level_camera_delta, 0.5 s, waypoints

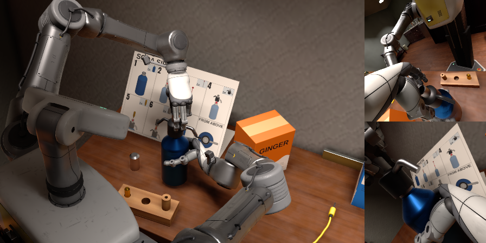R -7 1088 1150, -95 26 16, 17 0 99, 77, tips 10 -1 133, 26 94 136, 8 91 137, -10 96 132. L 8 946 1146, 0 100 0, -27 0 96, 67, tips 12 -9 134, 26 -93 136, 7 -93 136, -11 -43 71. Base. Camera 1212, 2 64 77, 100 -3 0

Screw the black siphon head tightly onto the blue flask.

R500498499500500499485t491531498i498481500m499475494r500494500 L501513501500500499489t501494501i500504500m500505500r500500500 B500500500
